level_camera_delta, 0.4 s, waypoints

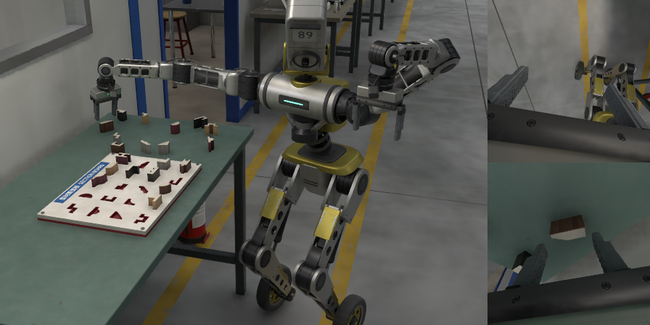R -550 838 2233, -15 98 16, -74 0 -67, 65. L 352 613 1503, 0 100 0, -80 0 60, 110. Base. Camera 907, 0 42 91, 100 1 0

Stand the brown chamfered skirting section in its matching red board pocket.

R501536499500500500500 L500500500
